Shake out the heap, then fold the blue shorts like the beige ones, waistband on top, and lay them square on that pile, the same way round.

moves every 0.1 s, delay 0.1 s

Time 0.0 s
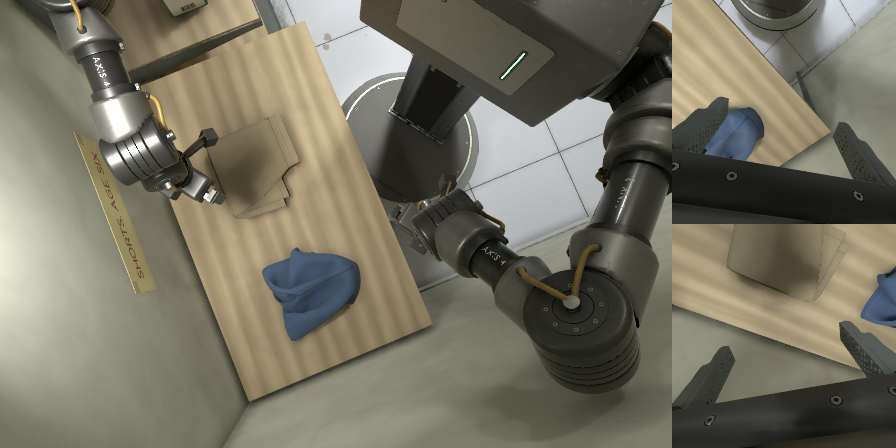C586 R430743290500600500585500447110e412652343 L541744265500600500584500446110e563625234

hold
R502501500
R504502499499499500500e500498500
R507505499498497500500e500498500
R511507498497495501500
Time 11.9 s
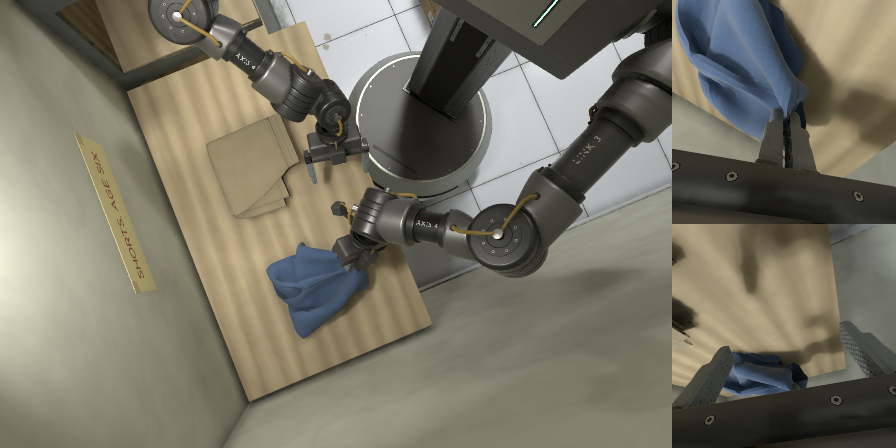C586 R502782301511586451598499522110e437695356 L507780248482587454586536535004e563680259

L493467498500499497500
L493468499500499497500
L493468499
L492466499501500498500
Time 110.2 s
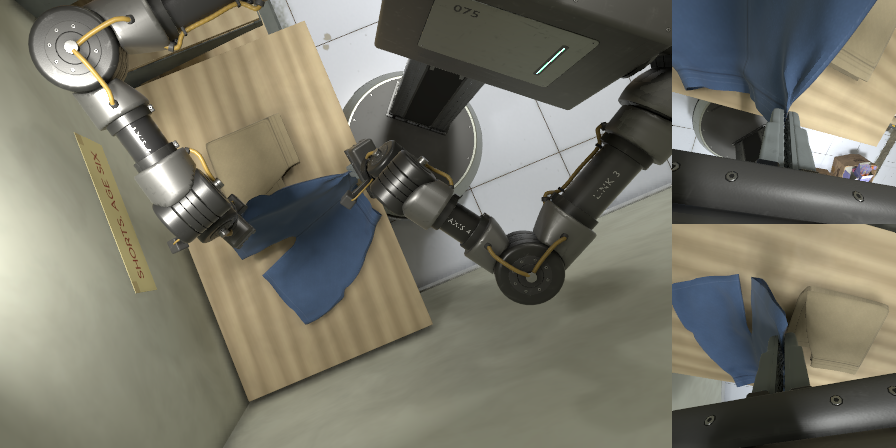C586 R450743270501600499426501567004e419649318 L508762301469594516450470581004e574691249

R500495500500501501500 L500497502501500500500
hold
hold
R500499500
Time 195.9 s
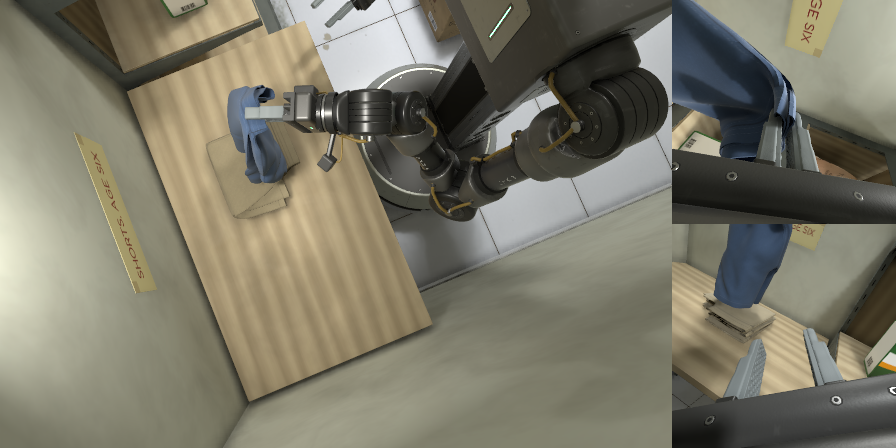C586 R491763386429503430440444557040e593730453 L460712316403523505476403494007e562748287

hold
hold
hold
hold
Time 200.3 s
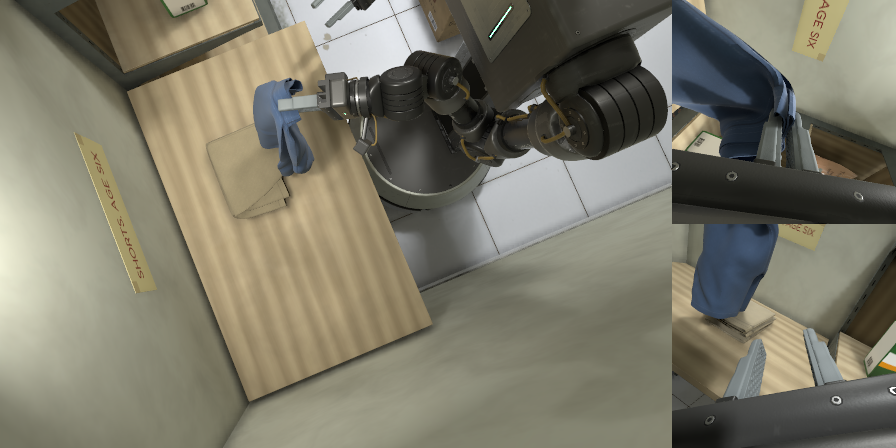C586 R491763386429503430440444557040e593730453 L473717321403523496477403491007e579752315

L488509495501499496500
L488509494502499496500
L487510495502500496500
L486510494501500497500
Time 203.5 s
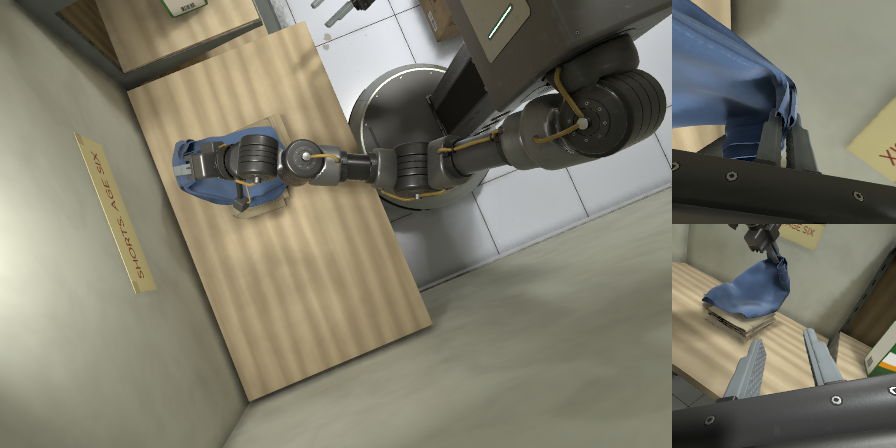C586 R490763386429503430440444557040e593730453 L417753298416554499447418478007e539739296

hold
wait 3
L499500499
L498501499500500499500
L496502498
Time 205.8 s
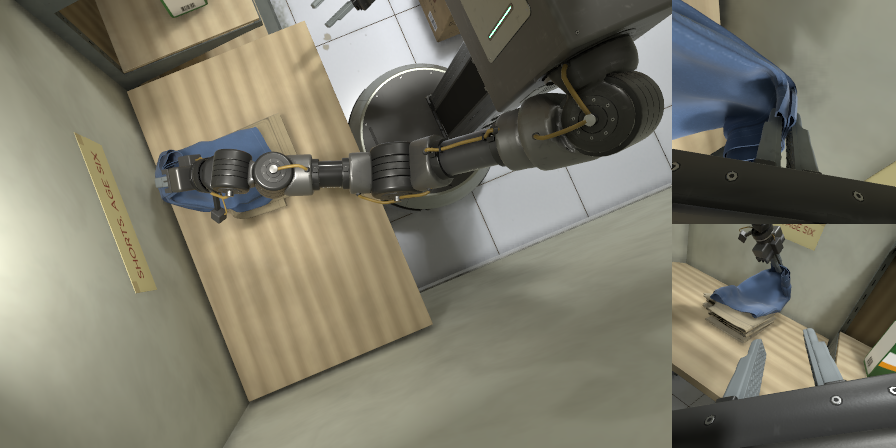C586 R491763386429503430440444557040e593730453 L406760293419558500444421477007e528730294

hold
hold
L502499501
L505497502
L508494503
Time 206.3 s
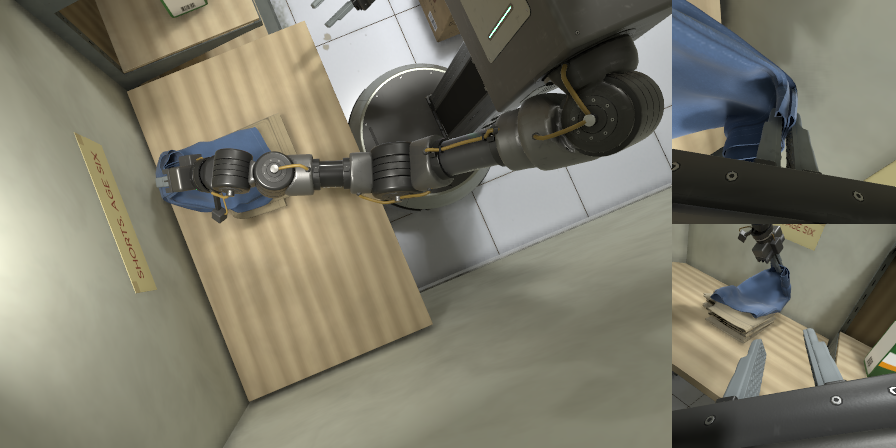C586 R490763386429503430440444557040e593730453 L407759294419558500443421477007e529731294

L511492504e510508506
L513492506500500501500
L514492507
L515492506
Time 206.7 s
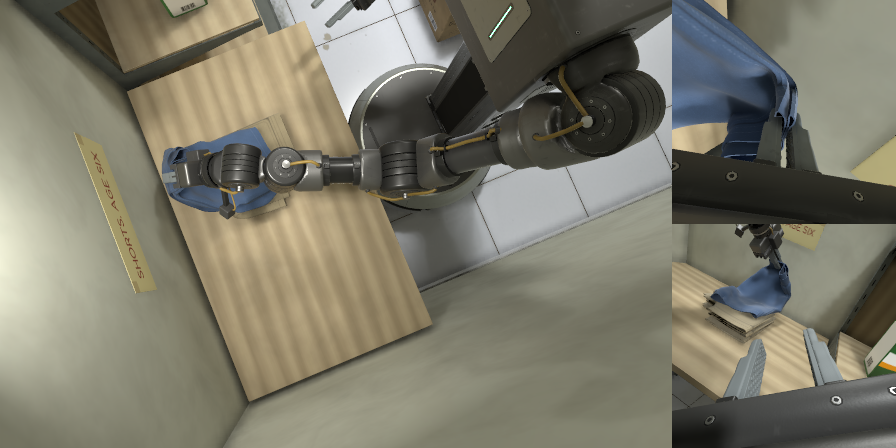C586 R491763386429503430440444557040e593730453 L412756296418558500444420477007e534735296

L515493506
L514495506
L514496506
L514496506
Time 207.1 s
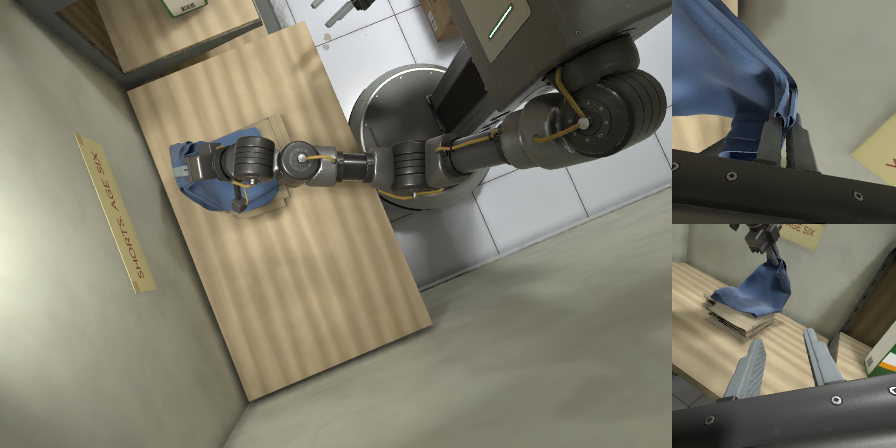C586 R491763386429503430440444557040e593730453 L418753298418557500444420477007e539738297

L514497505
L514497505
L515498506
L515498507
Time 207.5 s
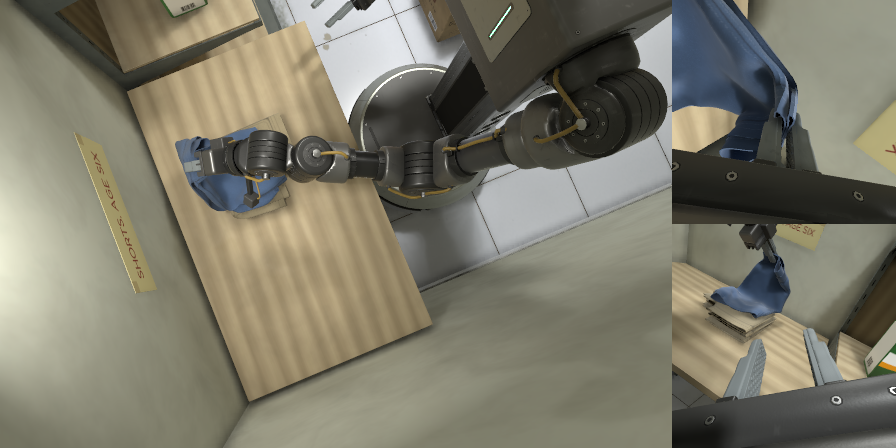C586 R491763386429503430440444557040e593730453 L425752301418557500444420477007e545742297

L515498506
L515498507
L515499506
L515501505e513507503
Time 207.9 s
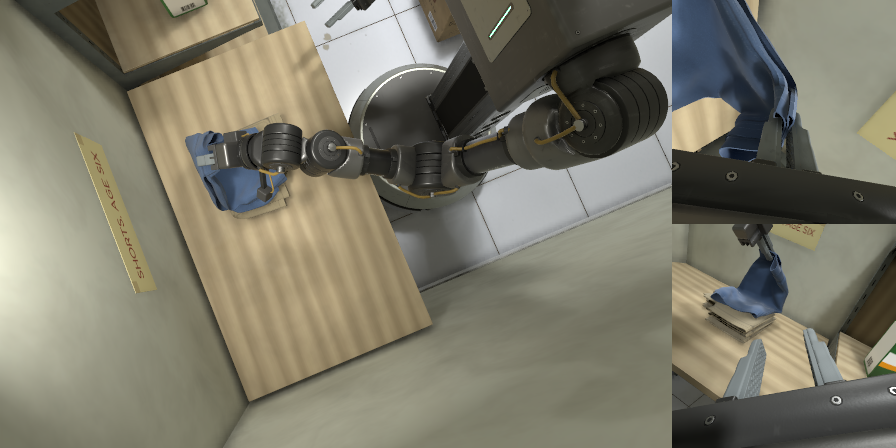C586 R491763386429503430440444557040e593730453 L431751304418557500444420477007e550744297

L515502506e513506503
L515502507e513506501
L515503506e513505500
L515505506
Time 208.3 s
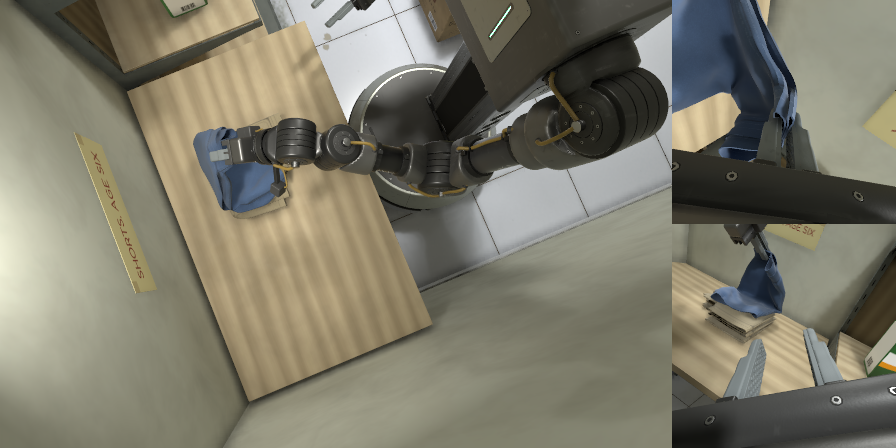C586 R491763386429503430440444557040e593730453 L438753306418557500444420477007e556747298

L515505506
L515506506500500499500
L514506506
L514507506
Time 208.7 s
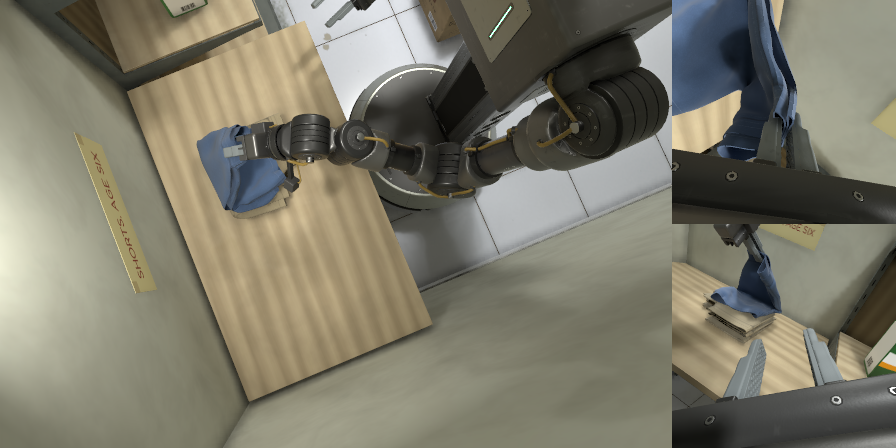C586 R491763386429503430440444557040e593730453 L444755309419558500444421477007e561749297

L513507505
L512507505501500499500
L512508505
L512508505
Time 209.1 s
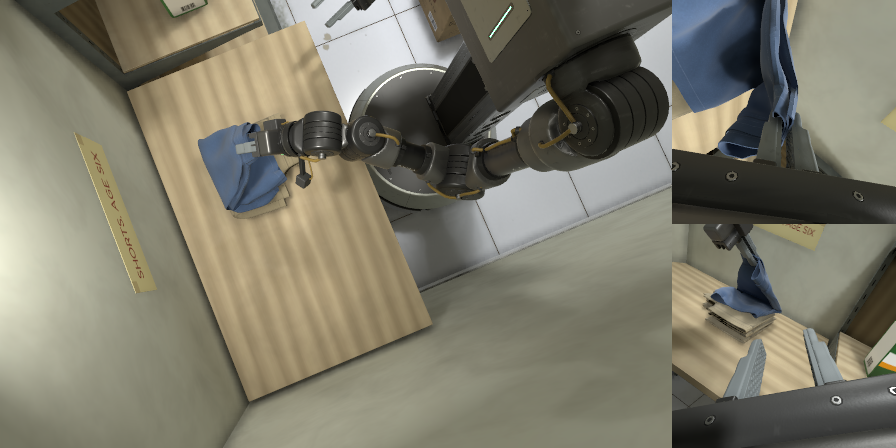C586 R491763386429503430440444557040e593730453 L450758311419559500443421476007e566750297

L512509505
L512510504
L511510504
L510510504500500499500
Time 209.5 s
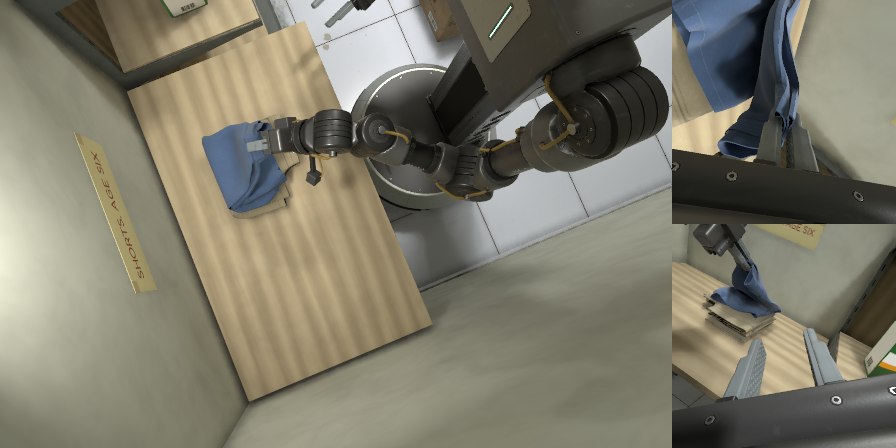C586 R491763386429503430440444557040e593730453 L455762313419559500443421476007e571752297

L509510504
L508511504
L508511503
L508510503
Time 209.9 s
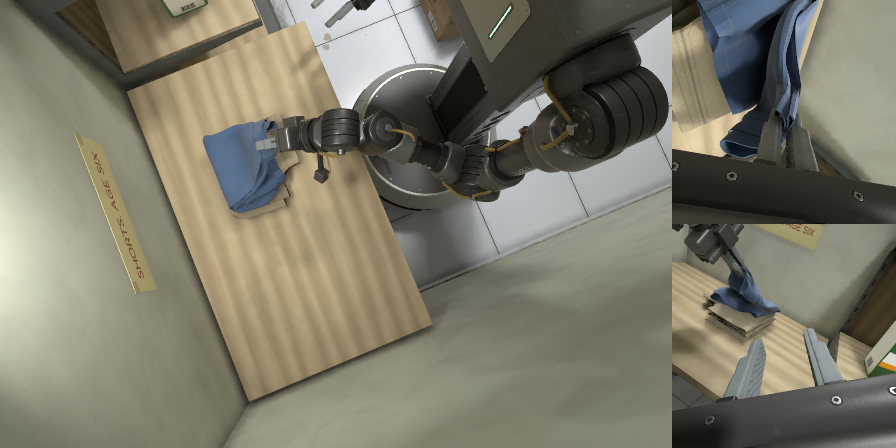C586 R491763386429503430440444557040e593730453 L458767315420560500442422476007e575752297

L507510503501500499500e508502505
L506510503
L506510503
L506511502
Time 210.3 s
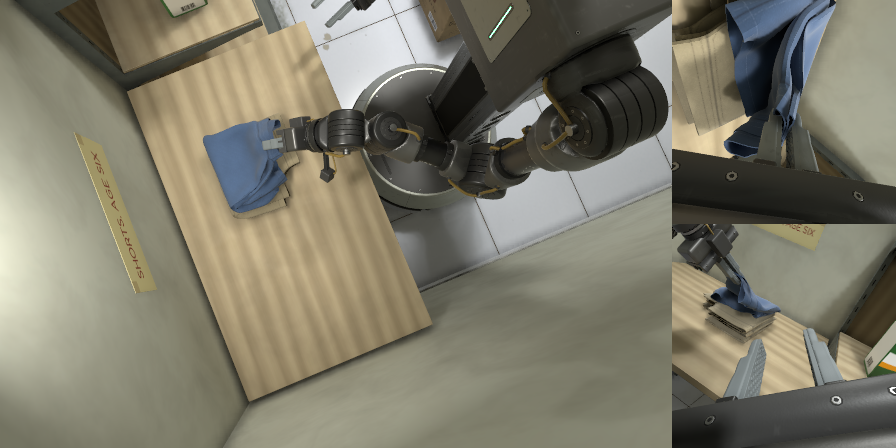C586 R491763386429503430440444557040e593730453 L461771316420560501441423476007e579753298

L506511502500500499500
L505510502
L504508502
L503506501
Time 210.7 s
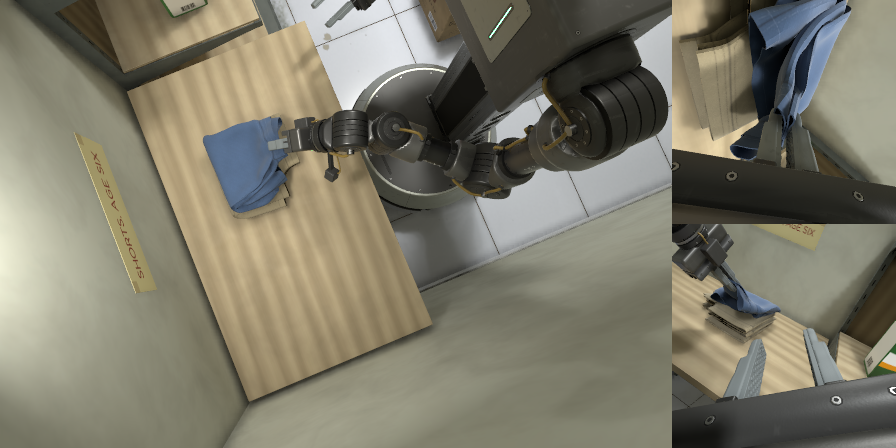C586 R491763386429503430440444557040e593730453 L463776317421561501441423476007e581753299

L502504501
hold
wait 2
L501501500
L501502500500500501500
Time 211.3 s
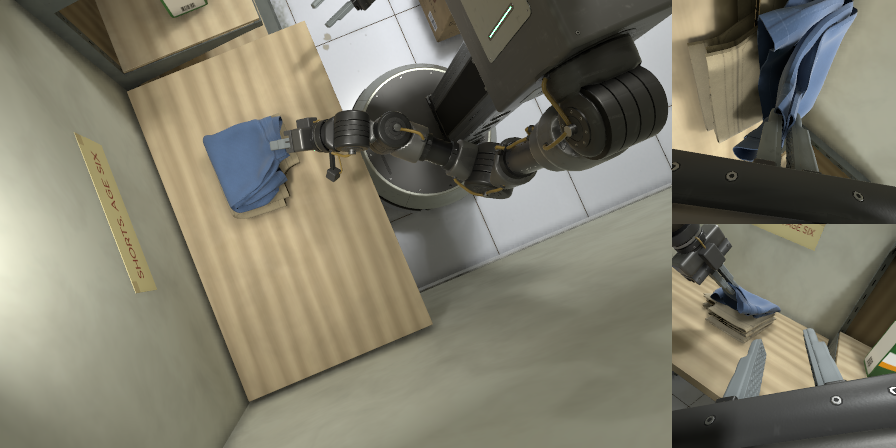C586 R491763386429503430440444557040e593730453 L464777317421561501441423476007e582754299

L502504500499500503500
L503506501498500504500
L504508501498500504500
L503508500498500505500
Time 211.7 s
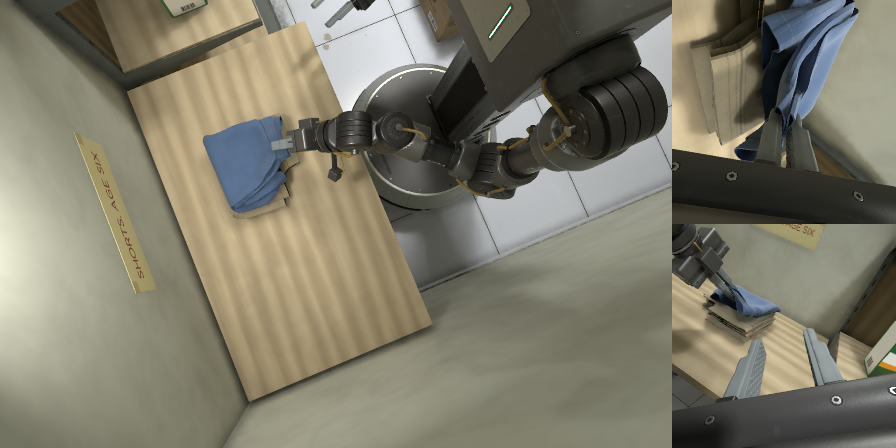C586 R491763386429503430440444557040e593730453 L465779318418558499444420477007e584754298

L502507501498500505500
L503507501498500505500
L502507500498500504500
L501506500499500504500
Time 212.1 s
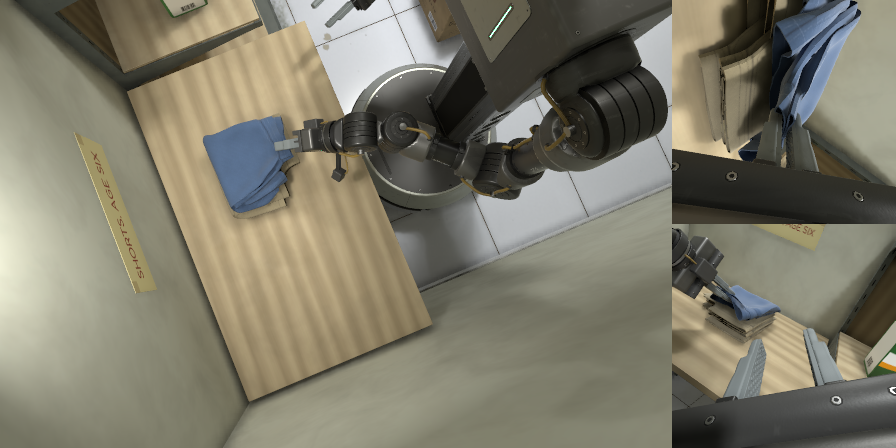C586 R491763386429503430440444557040e593730453 L466782318414551498450416480007e587754298

L501506500499500504500
L502506500498500504500
L501506500498500505500
L501505500498500505500
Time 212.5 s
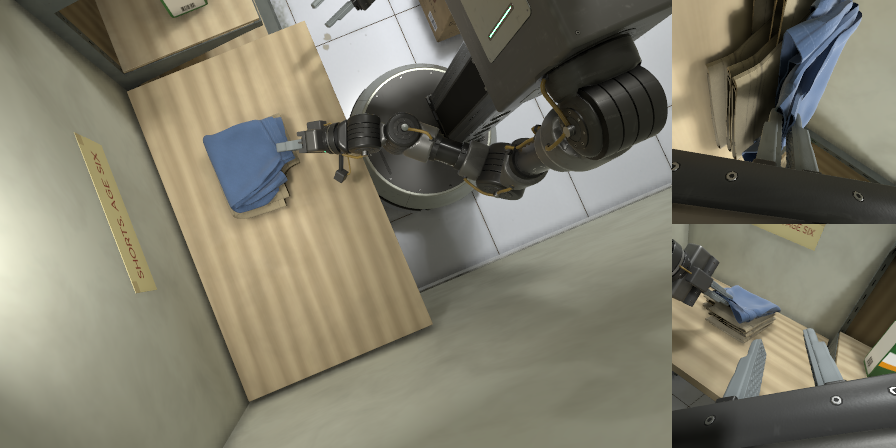C586 R491763386429503430440444557040e593730453 L466785318411546497455412482007e589754298

L501505500498500504500
L501505500499500503500
L500503500499500502500
L500502500
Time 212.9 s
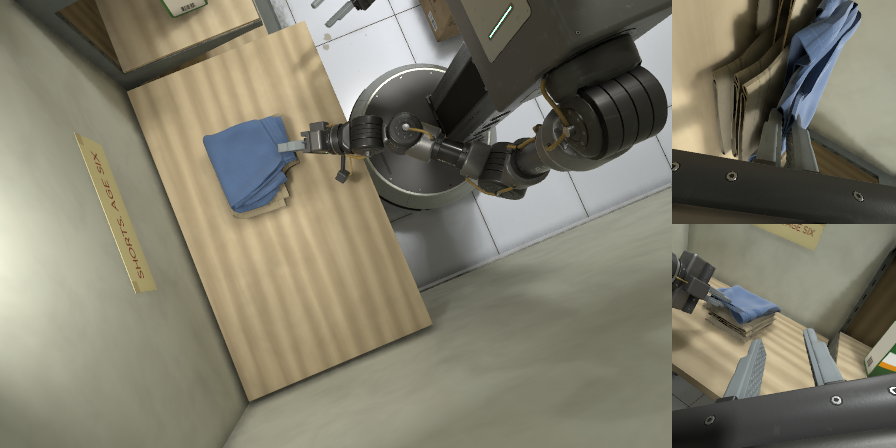C586 R491763386429503430440444557040e593730453 L467787318409541496460410484007e590754299

hold
hold
hold
L500498499500500500509
L499497499500500500516
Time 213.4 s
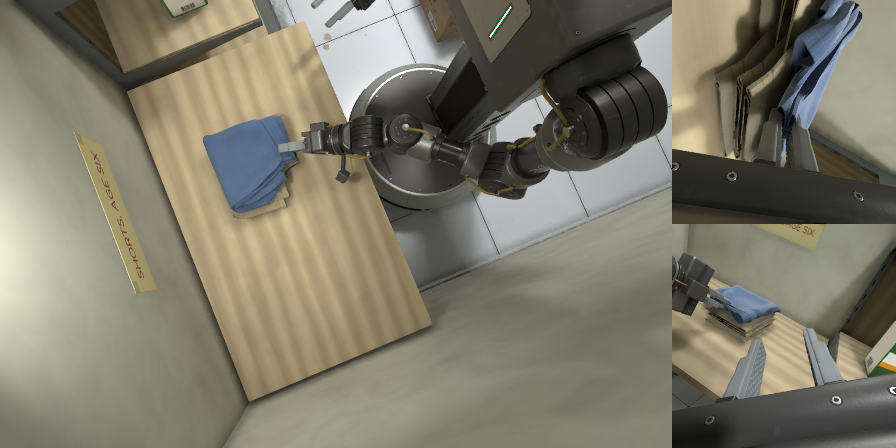C586 R491763386429503430440444557040e593730453 L467787318409540496461409484007e590754299

L498497499
L498497500500500500516
L499497500
L499498500
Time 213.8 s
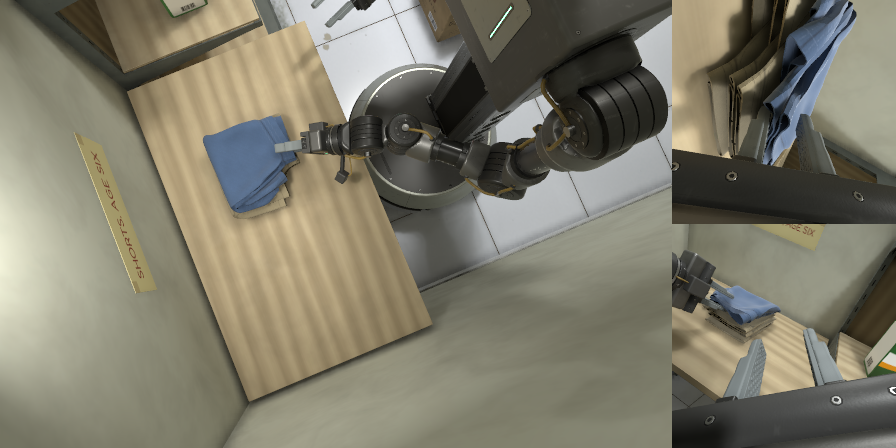C586 R491763386429503430440444557040e593730453 L466786317409540496461409484028e589754298

hold
L501499500
L502500500
L503500500
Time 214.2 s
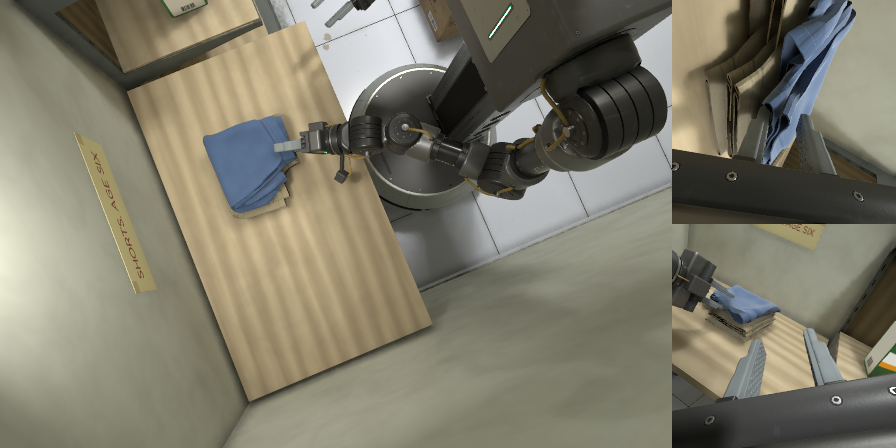C586 R491763386429503430440444557040e593730453 L466785318409540496461409484028e589754298

L503500500
L504500500
L505500500
L506500501
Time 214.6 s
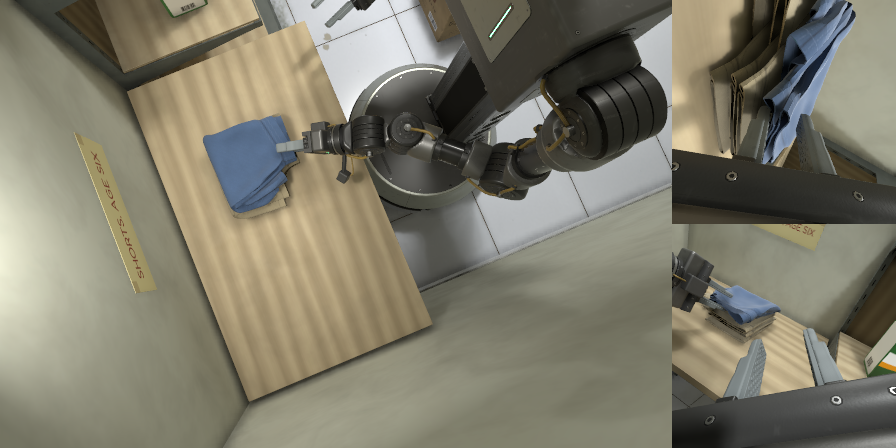C586 R491763386429503430440444557040e593730453 L468786317409541496461409484028e591754298

L506499501
L506500500
L507500500
L508500501
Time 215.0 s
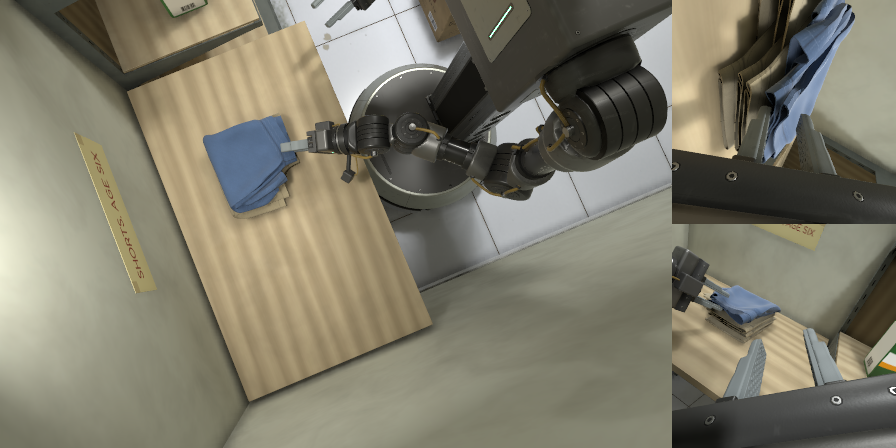C586 R491763386429503430440444557040e593730453 L470786318409540496461409484028e594754298

L508500500
L508500500
L508500500
L508500500
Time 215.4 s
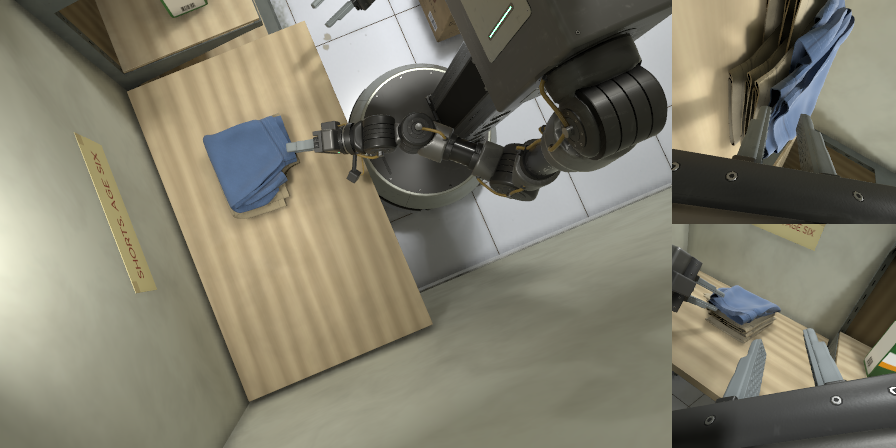C586 R491763386429503430440444557040e593730453 L474786318409540496461409484028e597754298

L508500500
L508500500500500501503
L510499500
L512498499500500500507
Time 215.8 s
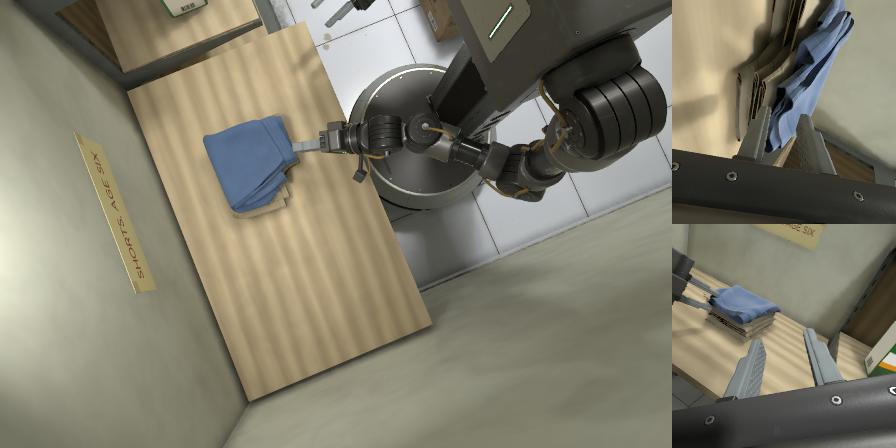C586 R491763386429503430440444557040e593730453 L478785318408540496461409484028e601753297

L513496498
L515494497500500500503
L517492496500500501500
L519491495499500501504
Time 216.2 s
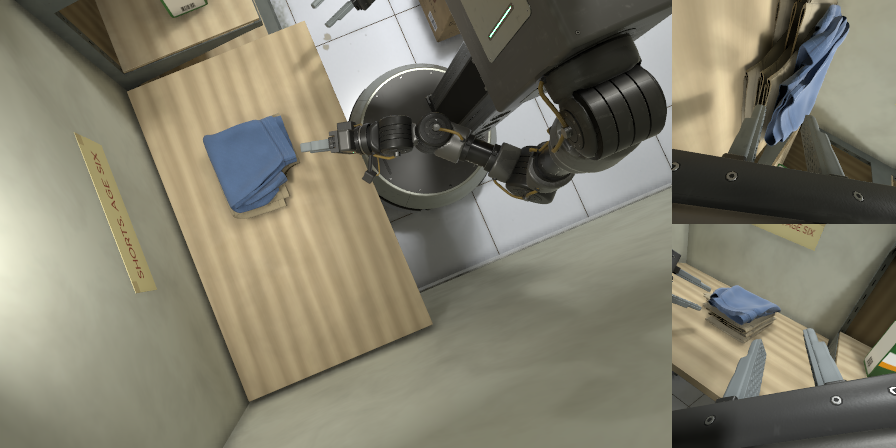C586 R491763386429503430440444557040e593730453 L484783317408540496461409484038e607753295

L520490495499500501500
L520489495500500501503
L521489495500500501500
L521489495499500502504
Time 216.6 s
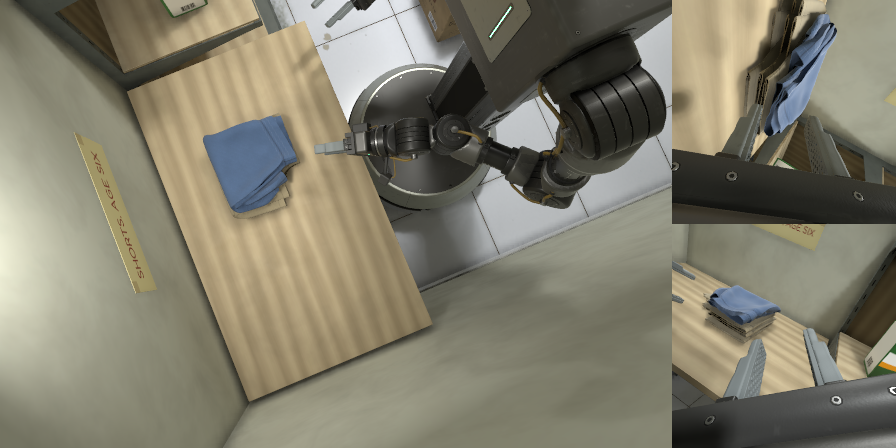C586 R491763386429503430440444557040e593730453 L493779315408539496462409485045e616750293

L519489495
L519489495500500501504
L517489495
L516491495499500501503
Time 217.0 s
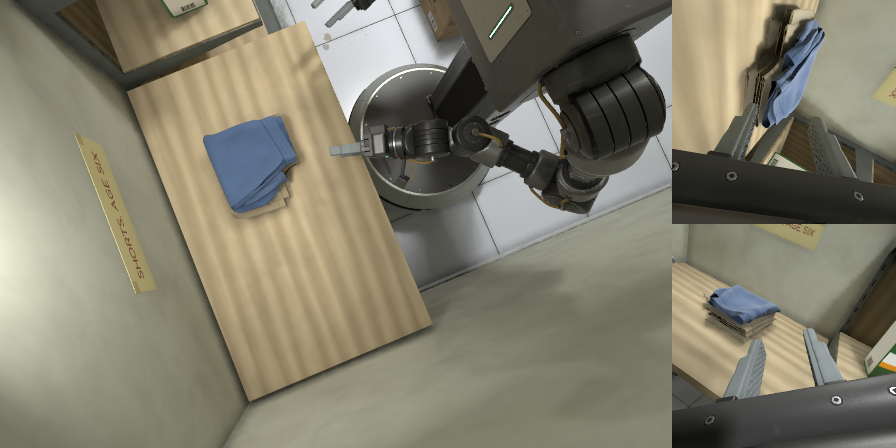C586 R491763386429503430440444557040e593730453 L501774313407537496464408485053e624747290

L513492496
L510493497500499501504
L507495498
L505497499500500501500
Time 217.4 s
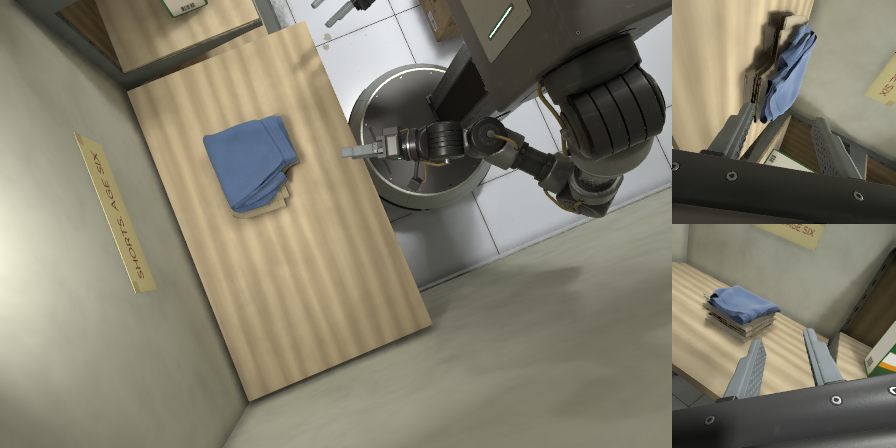C586 R491763386429503430440444557040e593730453 L507771311407536495465407486060e629745289

hold
hold
L500500500
hold
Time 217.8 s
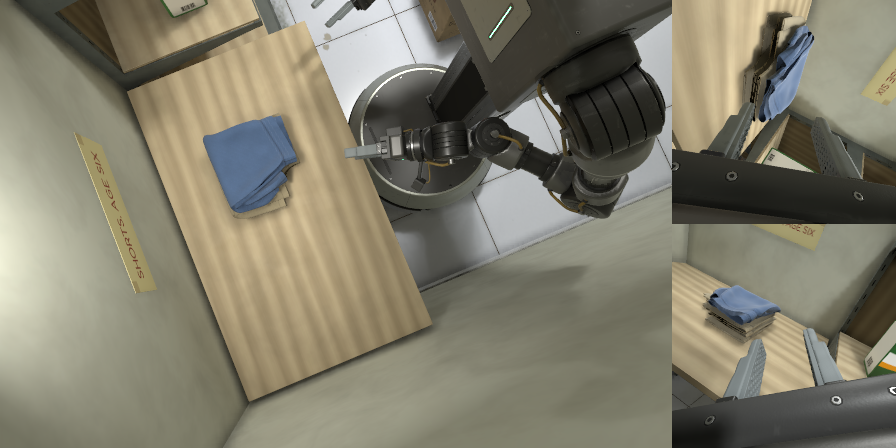C586 R491763386429503430440444557040e593730453 L507770311407535495466407486060e630745288

hold
hold
hold
hold
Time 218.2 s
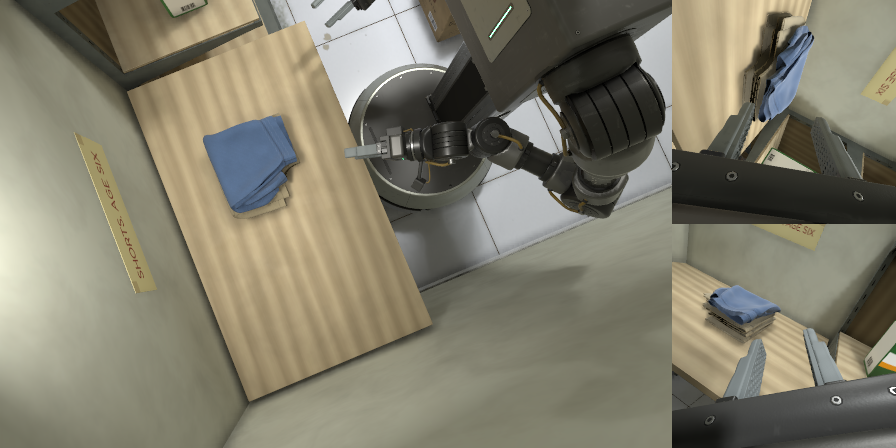C586 R491763386429503430440444557040e593730453 L507770311407535495466407486060e630745288

hold
hold
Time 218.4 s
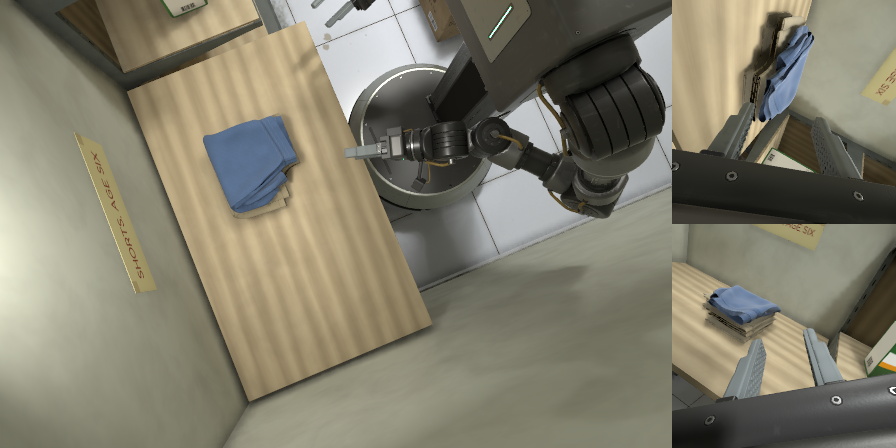C586 R491763386429503430440444557040e593730453 L507770311407535495466407486060e630745288

hold
hold
hold
hold
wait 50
done
